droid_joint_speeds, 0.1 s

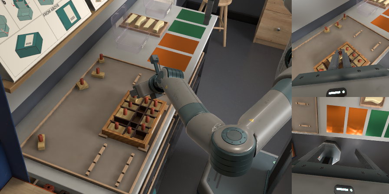R joints 105 45 -84 122 -72 98 -101, 482 -202 261, 0 0 -100, 0 -100 0, 128. L joints 84 75 -92 124 64 -44 28, 613 324 130, 60 -34 -73, -50 -86 -1, 13. Torso joints 639. Base. Camera 251 1202 953, 25 -70 -66, -91 -40 8

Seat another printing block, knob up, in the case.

[0.00, 0.00, 0.00, -0.01, 0.00, 0.00, 0.00, 0.00, -0.25, 0.04, -0.04, 0.14, -0.42, 0.11, 0.27, 1.00, 0.000, 0.000, 0.000, 0.00]
